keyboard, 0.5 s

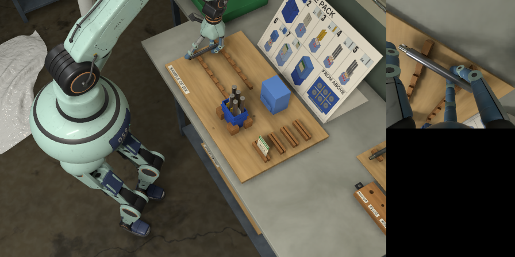R -6 1237 1096, -7 100 -4, 88 9 47, 63, tips 0 -105 133, 5 3 146, -7 3 146. Base. Camera 2067, -5 86 52, 100 6 0

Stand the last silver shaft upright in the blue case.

> d8 r27 w5 k7 j12 x1 middle -6 1 2
